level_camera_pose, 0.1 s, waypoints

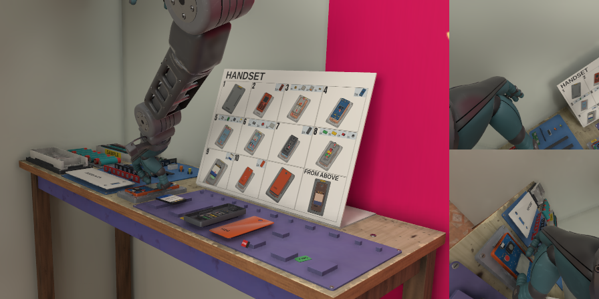R -156 284 1047, 29 92 27, -66 -1 75, 22, tips 16 21 107, 17 71 107, 7 45 64, -10 43 57. L -176 -149 1178, 0 100 0, -72 0 -69, 96, tips 15 12 123, 21 -106 124, 4 -106 125, -13 -107 122. Base. Camera 296, 0 18 98, 100 -2 0
R461571512529592527434499575022t500500500i500500500m500500500r500500500 L456463545500600500428500431096t500500500i500500500m500500500r500500500 B500500500

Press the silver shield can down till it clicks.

R461569512529592528433498575022m500500502r500500502
